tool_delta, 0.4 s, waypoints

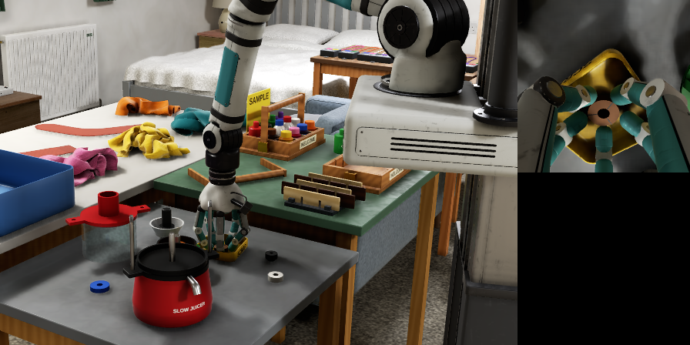R -67 689 1614, 0 100 0, -94 0 33, 34, tips 0 -25 146, 23 -8 146, 15 20 147, -15 21 147, -24 -8 147. Base. Camera 712, 1 31 95, 100 -3 0

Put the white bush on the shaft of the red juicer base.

R500500467500500500499t500499500i500500500m500500499r500500500l500500500 B500500500
